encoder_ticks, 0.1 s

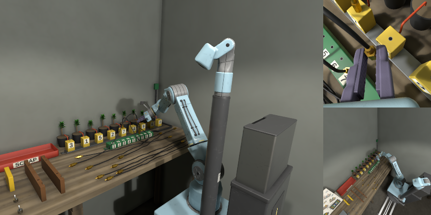R joints 10 36 -18 87 51 84 38, 672 -78 107, 50 68 -53, 82 -57 3, 13. Torso joints 327. Base. Camera -342 725 510, 68 -69 -23, -70 -71 5
2166,2456,1840,3043,2633,3004,2483,13,327,0,0,2048

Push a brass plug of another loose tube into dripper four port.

2152,2472,1847,3030,2655,2996,2498,0,327,0,0,2048
